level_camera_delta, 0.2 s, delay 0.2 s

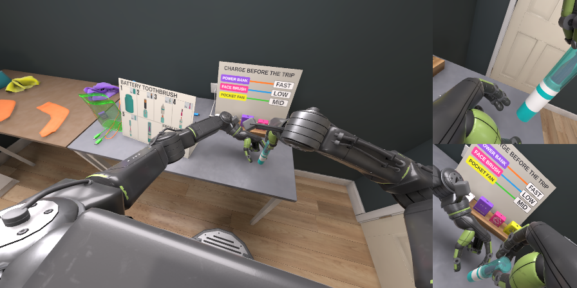R 183 388 308, 3 100 7, 24 -8 97, 17, tips 16 29 124, 24 60 125, 6 62 125, -10 43 56, -22 42 51. L 180 540 343, 22 55 -81, -97 0 -26, 50, tips 15 -14 124, 23 -79 126, 7 -79 125, -10 -41 64, -22 -39 58. Base. Camera 617, 0 79 62, 100 0 0

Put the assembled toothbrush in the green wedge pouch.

R493424504542484503485t501521493i498491497m499489495r500500500l501499501 L500497502500500500501t500500500i500500500m500500500r500500502l501501502 B500500500
